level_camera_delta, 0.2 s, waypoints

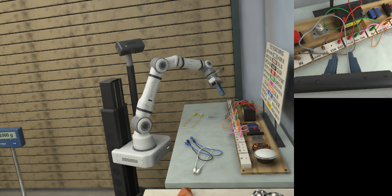R 454 551 2034, 36 82 -45, -51 -23 -83, 26. Base. Camera 1534, -3 25 97, 99 12 0

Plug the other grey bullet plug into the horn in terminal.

R474499479507517531500 B500500500
